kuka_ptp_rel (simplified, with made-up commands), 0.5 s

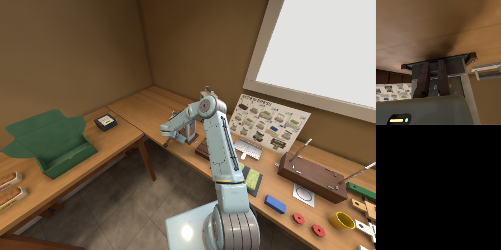R joints 16 59 43 100 -110 73 111, 637 32 25, 31 -42 -85, 81 59 0, 15. Torso joints 510. Base. Head -17 41. Camera 21 160 706, 72 -22 -66, -30 -95 0

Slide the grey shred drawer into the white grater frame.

PTP_REL {A1 0.57, A2 0.13, A3 -0.31, A4 -0.54, A5 -0.24, A6 -0.83, A7 -0.52}
GRIP(0.0)
